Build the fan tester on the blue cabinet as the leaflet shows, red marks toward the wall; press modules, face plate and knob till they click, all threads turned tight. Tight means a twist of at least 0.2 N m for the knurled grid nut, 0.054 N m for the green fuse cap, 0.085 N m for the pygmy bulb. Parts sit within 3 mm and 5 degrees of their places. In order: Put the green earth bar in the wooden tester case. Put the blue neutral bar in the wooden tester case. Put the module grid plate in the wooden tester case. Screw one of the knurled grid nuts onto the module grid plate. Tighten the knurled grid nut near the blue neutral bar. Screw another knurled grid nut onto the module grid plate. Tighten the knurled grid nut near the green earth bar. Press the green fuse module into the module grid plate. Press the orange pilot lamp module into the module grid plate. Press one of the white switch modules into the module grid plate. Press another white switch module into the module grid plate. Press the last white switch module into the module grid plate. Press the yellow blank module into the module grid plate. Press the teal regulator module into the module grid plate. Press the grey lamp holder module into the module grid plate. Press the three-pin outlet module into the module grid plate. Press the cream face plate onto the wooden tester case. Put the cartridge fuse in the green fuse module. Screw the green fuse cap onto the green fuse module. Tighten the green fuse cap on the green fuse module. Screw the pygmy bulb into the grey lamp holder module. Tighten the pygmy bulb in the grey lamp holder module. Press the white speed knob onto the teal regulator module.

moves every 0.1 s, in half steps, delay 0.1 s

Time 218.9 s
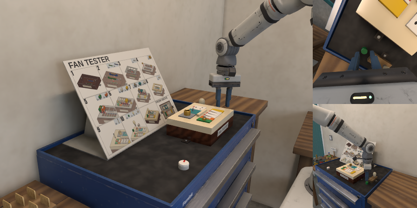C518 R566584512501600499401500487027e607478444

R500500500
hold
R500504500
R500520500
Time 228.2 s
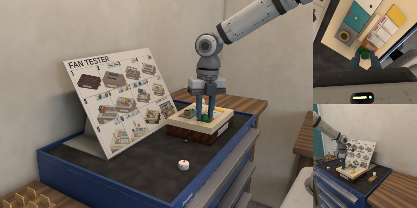C518 R539576460500600500592500538027e611472421

R498500499500384500500
R498500499501386498500
R500500500501386498500
R500498500500384500500
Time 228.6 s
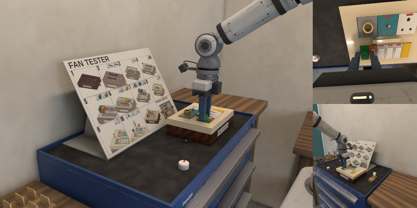C518 R539576460500600501534499594027e611472421

R500498500498384499500
R500500500500384500500
R500500500500384500500
R500500500500384500500
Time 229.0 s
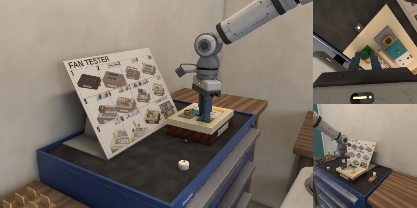C518 R539576460500600500452500588027e611472421

R500500500500384500500
R500500500500384500500
R501500498500384500500
R501500498500384500500
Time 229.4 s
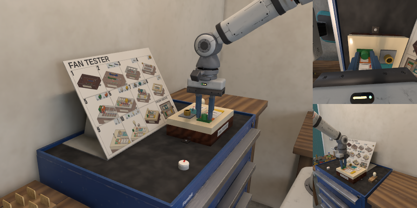C518 R539576460501600500403501523027e611472421

R500500500500388500500
R500500500500406500500
R500500500500432500486
R500500500500486500500
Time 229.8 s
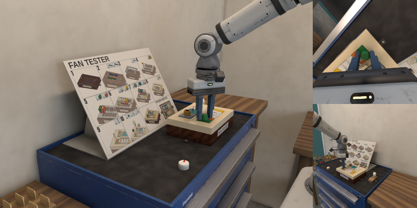C518 R539576460501600500410501457027e611472421

R500500500500538500500
R500500500500580500500
R500500500500604500500
R500500500500614500500
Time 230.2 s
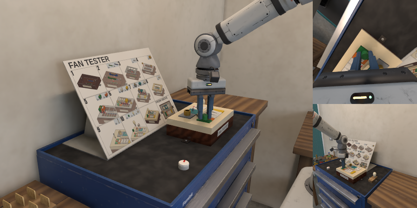C518 R539576460501600500400501503019e611472421

R500500500500616500493
R500500500500616500500
R500500500500616500500
R500500500500616500500
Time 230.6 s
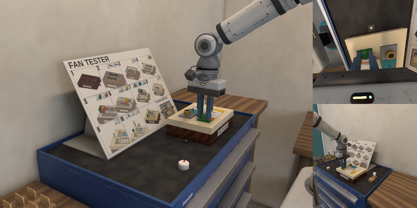C518 R539576460500600500436500576019e611472421

R500500500500616500500
R500500500500616500500
R500500500500616500500
R502500501500616500500
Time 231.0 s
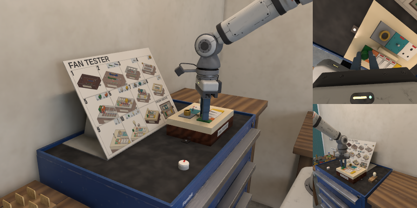C518 R539576460500600500514500599019e611472421

R502500501500616500500
R500500500500616500500
R500500500500616500500
R501500498500616500500
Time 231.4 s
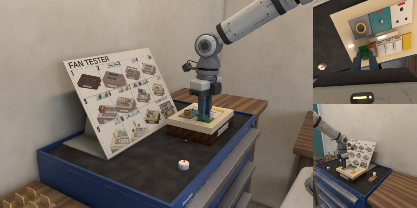C518 R539576460500600501583499556019e611472421

R501500498500616500500
R501500498500616500500
R501500498500616500500
R501500498500616500500
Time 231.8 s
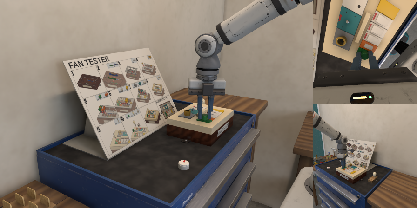C518 R539576460501600501594500465019e611472421

R501500498500616500500
R501500498500616500500
R501500498500616500500
R500500500500616500500
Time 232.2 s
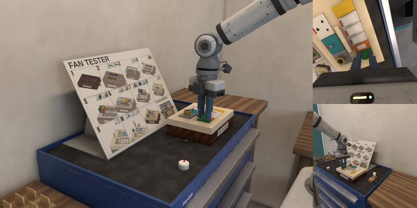C518 R539576460501600501546500411019e611472421

R500500500500612500500
R500500500500594500500
R500500500502572501500
R500500500502540501500
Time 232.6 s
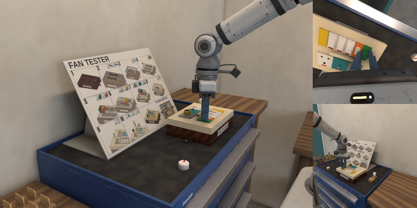C518 R539576460501600500480500402019e611472421

R500500500500514500500
hold
hold
R500500500500474500510
